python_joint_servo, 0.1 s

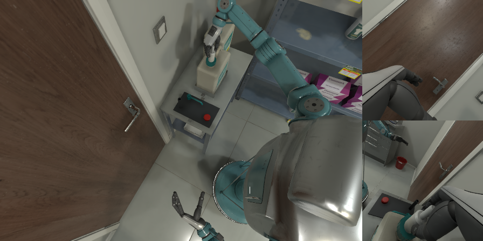R joints 77 57 -32 44 91 -107 -72, 490 -514 336, -11 5 -99, 48 88 -1, 14, tips 15 27 124, 15 67 125, 6 45 63. L joints -20 48 -20 124 46 20 70, 377 160 261, 35 -93 7, -92 -36 -12, 96, tips 15 12 123, 21 -106 124, 4 -106 125. Torso joints 301. Base. Camera 362 143 1131, 18 -31 -93, -94 -35 -6
right.servo_j([1.343, 1.001, -0.566, 0.768, 1.583, -1.876, -1.258])
right.gripper.move(0.014)
right.move_thumb(0.015, 0.027, 0.124)
right.move_index(0.015, 0.067, 0.125)
right.move_middle(0.006, 0.045, 0.063)
left.servo_j([-0.346, 0.838, -0.344, 2.168, 0.803, 0.356, 1.214])
left.gripper.move(0.096)
left.move_thumb(0.015, 0.012, 0.123)
left.move_index(0.021, -0.106, 0.124)
left.move_middle(0.004, -0.106, 0.125)
torso.move(0.301)
base.move(0.000, 0.000, 0.000)

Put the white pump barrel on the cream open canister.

right.servo_j([1.333, 1.000, -0.565, 0.768, 1.584, -1.869, -1.264])
right.gripper.move(0.000)
right.move_thumb(0.017, 0.049, 0.117)
right.move_index(0.018, 0.045, 0.118)
left.servo_j([-0.344, 0.838, -0.345, 2.167, 0.803, 0.356, 1.214])
